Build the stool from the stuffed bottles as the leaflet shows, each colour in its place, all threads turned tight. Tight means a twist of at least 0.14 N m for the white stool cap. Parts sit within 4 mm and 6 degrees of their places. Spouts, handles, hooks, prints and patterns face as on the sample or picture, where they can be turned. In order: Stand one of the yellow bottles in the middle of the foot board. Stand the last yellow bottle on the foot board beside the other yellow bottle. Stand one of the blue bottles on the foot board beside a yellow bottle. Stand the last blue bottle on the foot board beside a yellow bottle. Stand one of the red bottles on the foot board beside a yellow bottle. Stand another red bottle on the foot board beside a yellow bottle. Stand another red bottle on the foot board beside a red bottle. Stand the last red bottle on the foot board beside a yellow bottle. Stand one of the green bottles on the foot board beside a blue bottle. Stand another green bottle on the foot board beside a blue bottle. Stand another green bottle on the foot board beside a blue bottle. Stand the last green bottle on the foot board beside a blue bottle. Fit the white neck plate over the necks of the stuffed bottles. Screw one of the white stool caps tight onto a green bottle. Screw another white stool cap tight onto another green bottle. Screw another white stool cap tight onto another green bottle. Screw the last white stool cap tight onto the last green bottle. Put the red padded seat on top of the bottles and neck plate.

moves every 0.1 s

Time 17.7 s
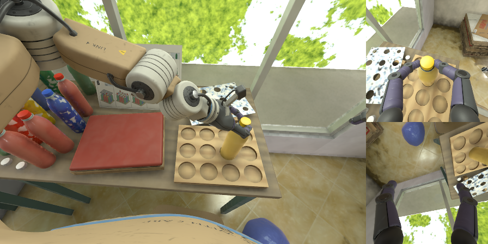C553 R612565290507599513411500545126t500426646i500574647e627495232 L545588316578559522527501404025t500522645i500480646e439526315 E509553

Lt500502500i500498500
Lt500504500i500496500
Lt500506500i500493500
Lt500504500
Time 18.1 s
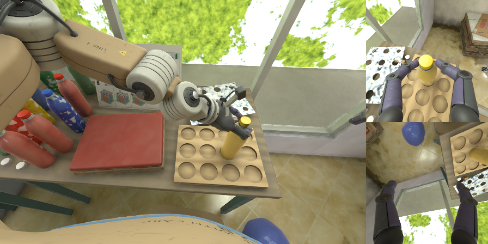C553 R612565290507599513411500545126t500426646i500574647e627495232 L545589315578559522527501404036t500527646i500474647e439527315 E509553

hold
hold
L498495499t500504500i500496500
L496489498
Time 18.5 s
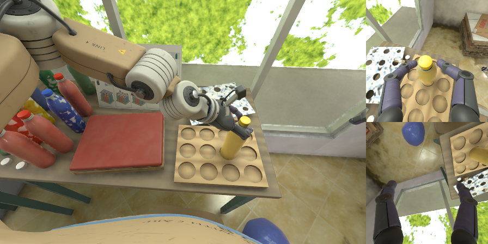C553 R612565290507599513411500545126t500426646i500574647e627495232 L544588315578559522527501404043t500530646i500471647e439526315 E509553

L489484499499498500500
L478482501497496501500
L465484504495493503500e478477496
L455491507494490505500
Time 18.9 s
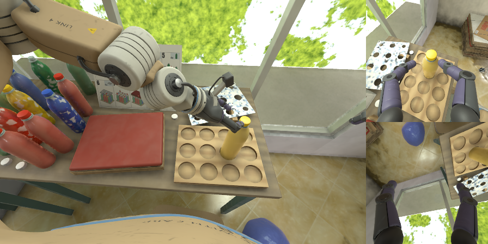C553 R612565290507599513411500545126t500426646i500574647e627495232 L533581317574563525535497406046t500532646i500469647e432519314 E509553

L450497508493488505500
L448498509493488505500
L447498509493487506500
L447499509493486506500
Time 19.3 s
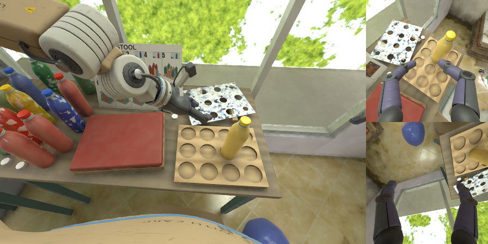C553 R612565290507599513411500545126t500426646i500574647e627495232 L511581322564571531552491415046t500532646i500469647e417512311 E509553

L448499509494486505500e468488487
L447499509494486505500e467489485
L446499509494486505500e467492483
L447499509495486505500
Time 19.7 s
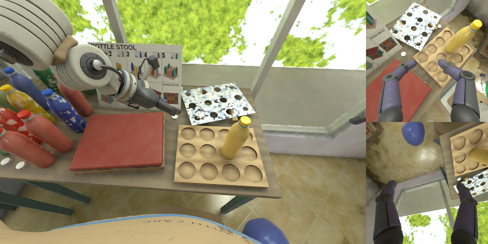C553 R612565290507599513411500545126t500426646i500574647e627495232 L488581326552577537569488429046t500532646i500469647e402508305 E509553

L447498509495485504500
L447499509495485504500
L448499509496486505500
L448499509497485505500e475500480
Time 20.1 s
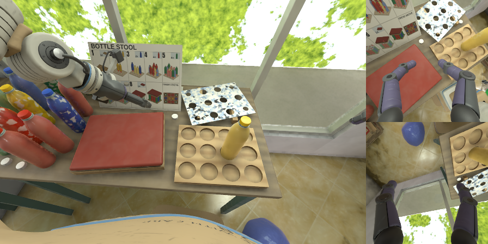C553 R612565290507599513411500545126t500426646i500574647e627495232 L465581331539582542583488446046t500532646i500469647e388509296 E509553

L448499509497485504500e476502479
L448498509497485504500
L448499510498484504500
L449499509498485504500
